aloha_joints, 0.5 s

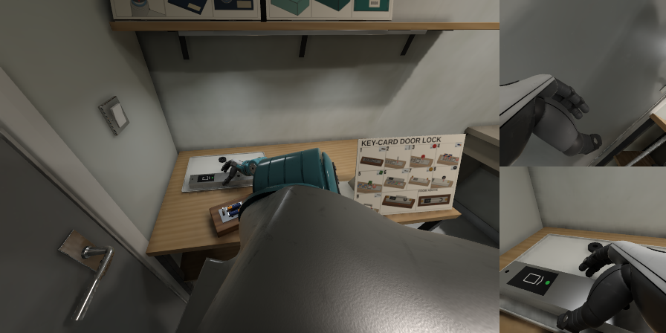R joints -19 19 51 104 46 -47 40, 333 -596 859, 64 24 -73, 35 -94 0, 74, tips 15 2 124, 23 91 125, 6 91 125. L joints -43 -1 36 85 123 -81 -48, 117 267 790, 34 -92 -18, -94 -35 -1, 38, tips 15 -20 124, 21 -74 125, 4 -74 125. Torso joints 330. Base. Head -76 40. Camera 81 -82 1395, 19 -74 -65, -97 -25 0
[-0.742, -0.020, 0.633, 1.486, 2.155, -1.406, -0.833, 0.40, 0.015, -0.020, 0.124, 0.021, -0.074, 0.125, 0.004, -0.074, 0.125, -0.326, 0.327, 0.886, 1.813, 0.795, -0.818, 0.691, 0.77, 0.015, 0.002, 0.124, 0.023, 0.091, 0.125, 0.006, 0.091, 0.125, 0.330, 0.000, 0.000, 0.000, -1.321, 0.707]

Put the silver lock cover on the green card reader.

[-0.743, -0.020, 0.633, 1.486, 2.155, -1.407, -0.834, 0.40, 0.015, -0.019, 0.124, 0.021, -0.074, 0.125, 0.004, -0.074, 0.125, -0.307, 0.318, 0.865, 1.791, 0.777, -0.797, 0.684, 0.72, 0.015, 0.008, 0.124, 0.023, 0.086, 0.125, 0.006, 0.086, 0.125, 0.330, 0.000, 0.000, 0.000, -1.320, 0.707]
